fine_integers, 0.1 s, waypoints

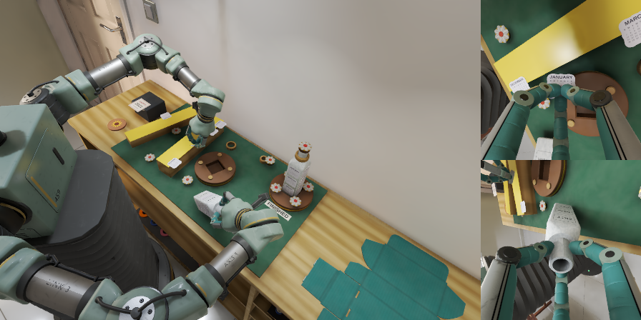R 536 -95 195, -29 65 -71, -4 -75 -67, 23, tips 0 -19 146, 17 11 146, -17 11 146. L 475 259 138, -27 16 -95, 68 73 -7, 1, tips 0 8 146, 7 -3 146, -8 -5 146. Base. Camera 492 -510 898, 14 65 -75, 99 -16 4
53638,-9490,19473,-23844,-880,3731,2318,0,-1883,14561,1674,1080,14572,-1660,1117,14615,47469,25851,13833,-10558,-26205,-700,83,0,807,14614,713,-336,14623,-794,-482,14648,0,0,0

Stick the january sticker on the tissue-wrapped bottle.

53647,-9496,19439,-23847,-891,3755,797,150,-332,13761,-328,-68,13421,640,-84,13214,47763,23190,15061,-15916,-25031,1500,0,0,507,14501,372,-152,14443,-387,-250,14433,7,-4,-4
